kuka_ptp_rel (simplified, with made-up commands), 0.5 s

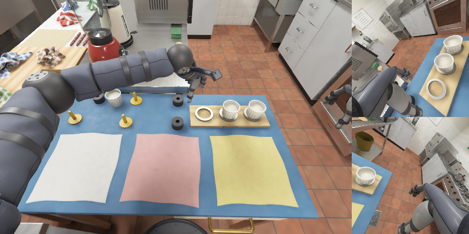R joints 43 99 -49 113 70 -52 41, 460 -501 1033, 0 0 -100, 96 -26 0, 86, tips 15 -4 125, 24 97 126, 6 97 125, -10 40 66, -21 39 60. L joints 80 12 -85 83 55 -64 46, 598 -77 993, 0 -1 -100, -86 50 -1, 84, tips 15 2 125, 24 -96 126, 6 -97 126, -10 -40 66, -21 -39 59. Torso joints 732. Base. Head 0 52. Camera 125 -1 1437, 62 0 -79, 0 -100 0

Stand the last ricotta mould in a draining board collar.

R: GRIP(85.7)
L: PTP_REL {A1 -1.38, A2 12.73, A3 2.07, A4 5.79, A5 1.58, A6 1.09, A7 -4.32}
L: GRIP(83.6)
